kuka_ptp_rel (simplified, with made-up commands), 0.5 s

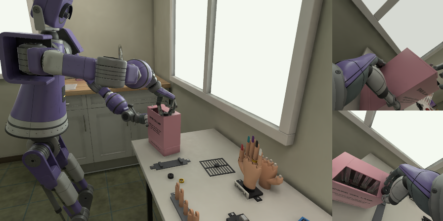R joints 95 34 -98 102 47 -65 72, 518 -56 236, 0 -1 -100, 99 16 0, 27, tips 14 25 124, 24 67 125, 6 66 125, -10 43 56. L joints 38 41 -71 74 56 32 81, 493 108 113, 32 -94 -9, -95 -32 0, 96, tips 15 16 122, 21 -106 124, 4 -98 126, -12 -98 122. Torso joints 524. Base. Camera 348 -1075 607, 16 93 -33, 99 -16 0

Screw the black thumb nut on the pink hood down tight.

R: PTP_REL {A1 2.21, A2 2.46, A3 -2.52, A4 -11.84, A5 40.75, A6 20.46, A7 -70.52}
R: GRIP(29.3)
R: SET_thumb({thumb_x 1.2, thumb_y 0.3, thumb_z 0.0})
R: SET_index({index_x 0.0, index_y 2.5, index_z 0.3})
R: SET_middle({middle_x 0.0, middle_y 2.3, middle_z 0.0})
R: SET_ring({ring_x 0.0, ring_y -1.6, ring_z 8.8})
L: PTP_REL {A1 -0.01, A2 -0.06, A3 -0.04, A4 -0.10, A5 -0.01, A6 0.01, A7 0.02}
L: GRIP(87.6)
